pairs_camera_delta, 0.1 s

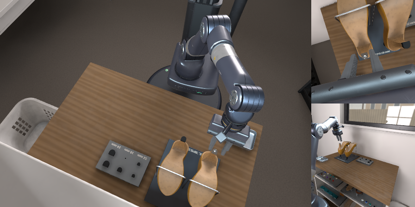R 200 146 762, -15 71 69, -92 -35 16, 31. Base. Camera 978, 2 -46 -89

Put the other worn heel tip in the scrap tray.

position x=+0 y=+1 z=+2 rotation rx=-0.2 ry=+0.1 rz=-0.1 | base forward=+0 left=+0 turn_left=+0.0
